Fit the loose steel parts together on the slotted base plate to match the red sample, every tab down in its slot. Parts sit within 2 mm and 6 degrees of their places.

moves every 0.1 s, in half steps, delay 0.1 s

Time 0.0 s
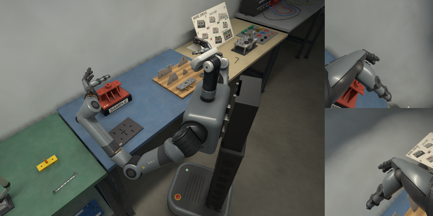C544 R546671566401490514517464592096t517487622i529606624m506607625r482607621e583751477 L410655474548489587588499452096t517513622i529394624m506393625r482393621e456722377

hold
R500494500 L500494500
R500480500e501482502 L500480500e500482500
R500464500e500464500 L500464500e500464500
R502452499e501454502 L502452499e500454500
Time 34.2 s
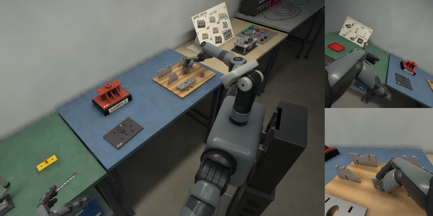C544 R533728581451575456432499573000t516537623i524553625m506554624r487540564e599672504 L417661319528550582596490473096t517513622i529394623m506393625r482393621e493692278

R501490502i498477489r500500497
R500480500
R500470500r500500497
R500466500
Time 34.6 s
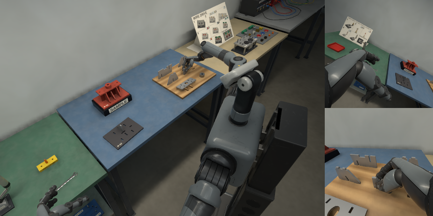C544 R533726581451575456432499574000t516538623i524554625m506555624r487540561e600671504 L417661319528550582596490473096t517513622i529394623m506393625r482393621e493692278

R500470500
R500478500t507538479r500501498
R500486500
hold
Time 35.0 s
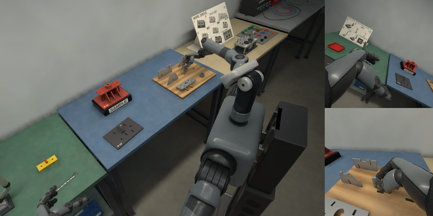C544 R533720581451575456432499574000t516538623i524554625m506555624r487540559e601668503 L417661319528550582596490473096t517513622i529394623m506393625r482393621e493692278

Rr500501499
hold
hold
R499478498
R497452495502498499500
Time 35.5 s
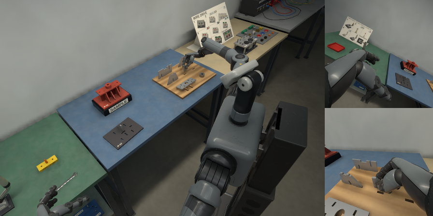C544 R533719581451575456432499573000t516538623i524554625m506555624r487542557e601667503 L417661319528550582596490473096t517513622i529394623m506393625r482393621e493692278

R489422486503492498500
R473410470505480497500
R444434443508460495500
R419472419515442493500
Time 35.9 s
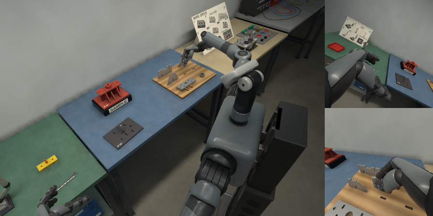C544 R530705578455577454427498569000t516538623i524554625m506555624r487542557e603660503 L417661319528550582596490473096t517513622i529394623m506393625r482393621e493692278

R405494405519432492500e460514512
R399498396521426496500e448520515
R401496392522424500500e439524513
R403496391521426503500t508538479i498476488m500482489r500501500e431522511
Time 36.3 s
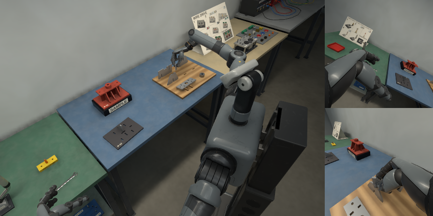C544 R512701558482585450404496527000t516538623i524554625m506555624r487542557e594663505 L417661319528550582596490473096t517513622i529394623m506393625r482393621e493692278

R407496394522426505500
R411498393522426505500
R415498395522426507500
R419496398520426509500
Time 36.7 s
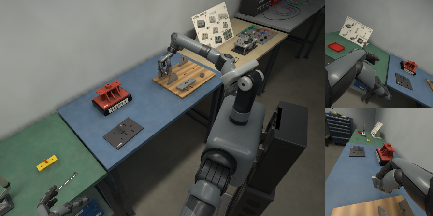C544 R493701535506592462405494471000t516538623i524554625m506554624r486543557e579668506 L417661319528550582596490473096t517513622i529394623m506393625r482393621e494692278

R426498400520424509500
R430498400521424510500e413502483
R434498402521426510500e416496478
R438496404519424511500e417496471
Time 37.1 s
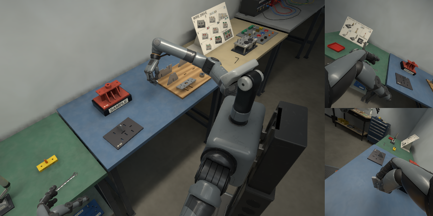C544 R477701514515597484435497424000t516538623i524554625m506554624r486543557e560670504 L417661319528550582596490473096t517513622i529394623m506393625r482393621e494692278

R442498411519424511500e413496466
R446500413518424510500e417490461
R448500417519424507500e425470458
R452498419519422507500e432452458
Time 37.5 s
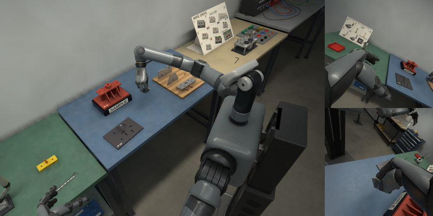C544 R464701495510599506487507401000t516538623i524554625m506554624r486543557e542669496 L417661319528550582596490473096t517513622i529394623m506393625r482393621e493692278

R457498423520424506500e440444455 Le502500499
R461500425520424506500e445446452 Le496504505
R463500431519426504500e446444447
R465500435519426500500e449450440
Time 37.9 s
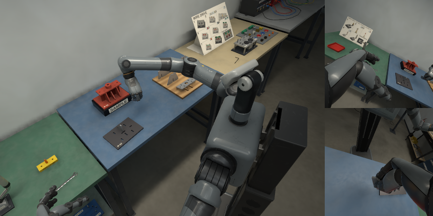C544 R454701479497597524542523412000t516538623i524554625m506554624r486543557e529658487 L417661319528550582596490473096t517513622i529394623m506393625r482393621e493692278

R469500437519426497500e451454436
R471500440521428496500e460456435
R473500444524430494500e463460431
R475500447525430491500e468468433
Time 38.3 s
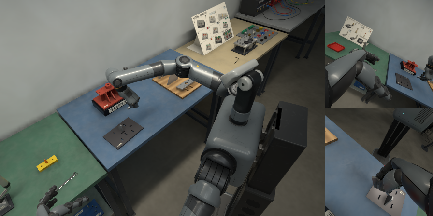C544 R446701466483593533581533451000t516538623i524554625m506554624r486543557e519648473 L417661319528550582596490473096t517513622i529394623m506393625r482393621e493693278

R476500449525432486500e470474429
R478500452526436485500e474478431
R481500453528438484500e478476429
R482500454531440482500e484486434
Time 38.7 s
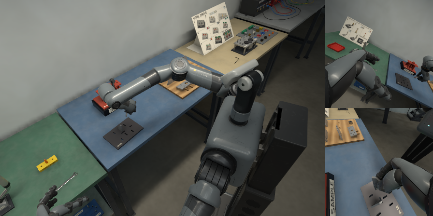C544 R441701455472588539596529503000t516538623i524554625m506554624r486543557e512642458 L417661319528550582596490473096t517513622i529394623m506393625r482393621e493692278

R483500456534444483500e488486434
R484506458536446486500e491486439
R488520463537448490500e492494451
R491542468535454492500e493510459
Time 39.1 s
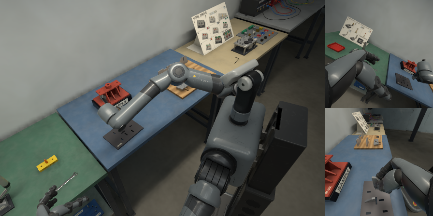C544 R437701445464581547587510548000t516538623i524554625m506554624r486543557e509639444 L417661319528550582596490473096t517513622i529394623m506393625r482393621e493692278

R495574477524470496500t509538479e489532469
R497596488512484500500
R499588496504494499500
R502562499
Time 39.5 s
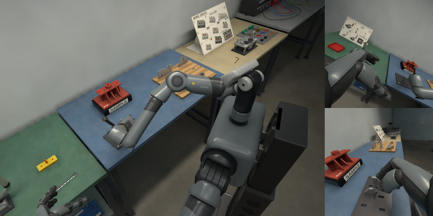C544 R435716440455573552573496569000t517538623i524554625m506554624r486543557e507645437 L417661319528550582596490473096t517513622i529394623m506393625r482393621e493692278

R503528501
R502508499
hold
hold
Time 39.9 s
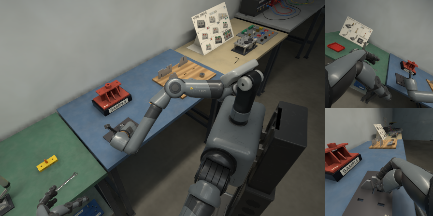C544 R435724440455572552572496569000t517538623i524554625m506554624r486543557e506651436 L417661319528550582596490473096t517513622i529394623m506393625r482393621e493692278

R501500502500498500500
R501500502502496499500
R501502502502494499500
R500504500502494499500
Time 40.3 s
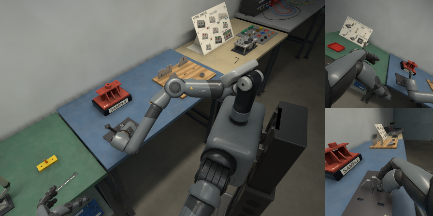C544 R435724440454572552571495570000t517538623i524554625m506554624r486543557e506651436 L417661319528550582596490473096t517513622i529394623m506393625r482393621e493692278

R500508500502496499500
R500514500
R500516500
R500514500
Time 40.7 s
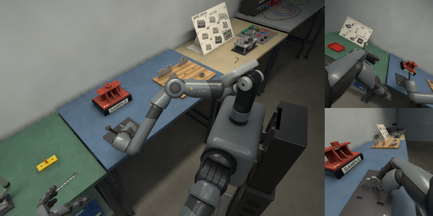C544 R435726440453572551569494572000t517538623i524554626m506554624r486543557e506652436 L417661319528550582596490473096t517513622i529394623m506393625r482393621e493692278

R501512502
R501508502
R502504499
hold
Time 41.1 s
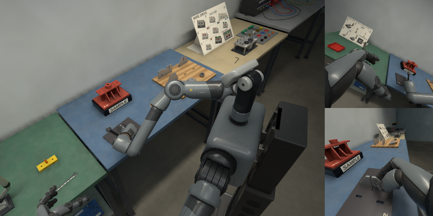C544 R434729440453572551569494572000t517538623i524554626m506554624r486543557e506654436 L417661319528550582596490473096t517513622i529394623m506393625r482393621e493692278

hold
R500502500t505530486i498481491m500487493
Rt502511497i499493498m500495498
Rt500499500i500501500m500501500
Rt500499500i500501500m500501500
Rt500499499i500502499m500502499
R500502500t500498499i500502499m500502499
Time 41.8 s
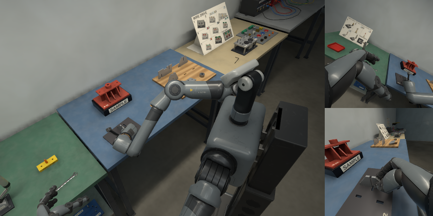C544 R435729440453572551569494572004t517536624i524556626m506556624r486543557e506654436 L417661319528550582596490473096t517513622i529394623m506393625r482393621e493692278

Rt500495500i501507500m500506500r500499501
Rt500491500i501510499m500509500r500499505
Rt500495501i501507500m500506501r500498506
Rr500498506
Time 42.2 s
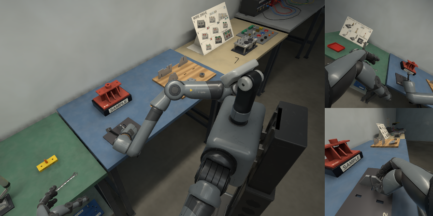C544 R435729440453572551569494572018t517529623i525564625m506563624r487542560e506654436 L417661319528550582596490473096t517513622i529394623m506393625r482393621e493692278

Rr500499505
Ri500499500
Rr500500502
Rr500500501
R500496500
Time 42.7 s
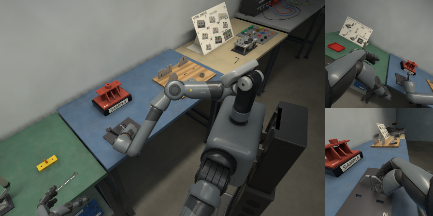C544 R435729440453572551569494572020t517529624i525565625m506564625r487540566e506654436 L417661319528550582596490473096t517513622i529394623m506393625r482393621e493692278

R500476500e502480499
R500450500e507458503
R501426502
R501410502
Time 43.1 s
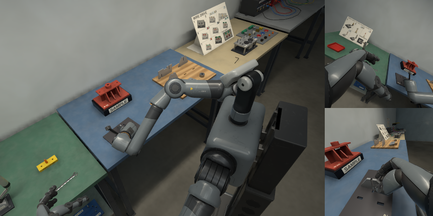C544 R434724440453572551569494572019t517529624i525565625m506564625r487540566e506650436 L417661319528550582596490473096t517513622i529394623m506393625r482393621e493693278

R499398506497502502500
R497394509493506504500t500499500i500502500m500502500e520436516
R493396519489512509500t500498500m500503500
R488404529483520518500
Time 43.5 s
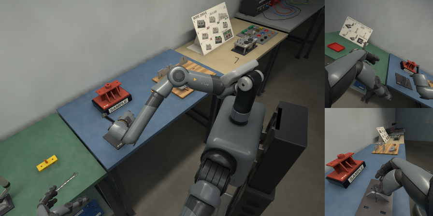C544 R434703441453573550570497571020t517529624i525565625m506565625r487540566e510637440 L417661319528550582596490473096t517513622i529394623m506393625r482393621e493692278

R482440550475532531500
R480478565470542541500
R480500575470546546500e513500549
R482504576473548546500e513500546
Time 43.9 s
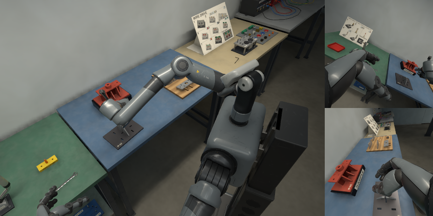C544 R431689450448571548582524552024t517527624i525567625m506567625r487540566e513631448 L417661319528550582596490473096t517513622i529394623m506393625r482393621e493693278

R488504577476552547500e514502548
R492500579479552545500
R496502586481554544500
R501502590481554541500
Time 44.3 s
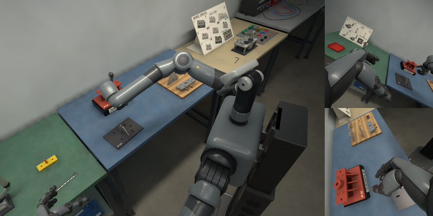C544 R427689467445562556579559513024t517527624i525567625m506567625r487540566e516632458 L417661319528550582596490473096t517513622i529394623m506393625r482393621e493692278

R507502595482556538500
R513500597483558537500e526502543
R519500600485560536500e526500540
R523498602485560536500e528502544
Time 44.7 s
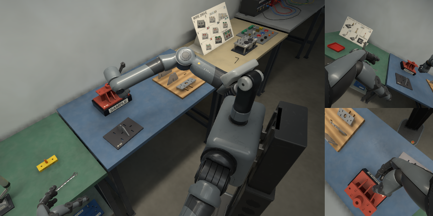C544 R429690488454556569556579474024t517527624i525567625m506567625r487540566e520633468 L417661319528550582596490473096t517513622i529394623m506393625r482393621e493693278

R530500605485560536500e533502548
R535500609487562535500e533502543
R541500611489564534500
R548500610490564533500
